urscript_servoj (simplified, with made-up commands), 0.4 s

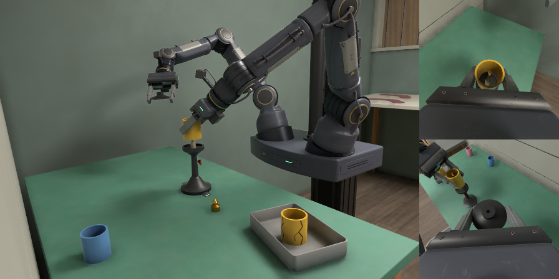R joints 40 22 41 89 12 49 109, 556 -206 272, 43 62 -65, 82 -57 0, 72. L joints -12 30 -3 98 44 33 90, 556 23 201, 37 -67 -64, -88 -48 0, 54. Torso joints 435. Base. Camera 940 815 375, -48 -84 -24, -86 51 -5
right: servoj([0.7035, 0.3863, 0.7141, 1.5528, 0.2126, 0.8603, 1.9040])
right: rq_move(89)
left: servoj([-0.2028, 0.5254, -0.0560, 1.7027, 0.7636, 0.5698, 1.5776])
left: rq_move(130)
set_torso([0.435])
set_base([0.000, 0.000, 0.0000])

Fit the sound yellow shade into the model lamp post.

right: rq_move(102)
left: servoj([-0.1603, 0.5605, -0.0228, 1.7232, 0.8077, 0.5294, 1.5018])
left: rq_move(134)
set_base([0.000, 0.000, -0.0001])
